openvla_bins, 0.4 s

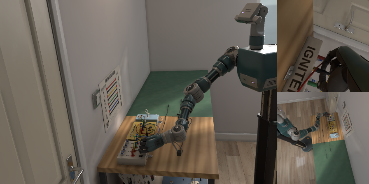R 10 298 1471, -73 20 65, -59 28 -75, 0, tips 17 36 106, 20 55 108, 6 45 63, -10 43 56, -22 42 51. Base. Camera 851, -8 -94 -34

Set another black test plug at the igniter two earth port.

128 130 128 127 128 127 0 129 134 123 130 122 124 128 128 127 128 128 128 128 128 128 128 128 128
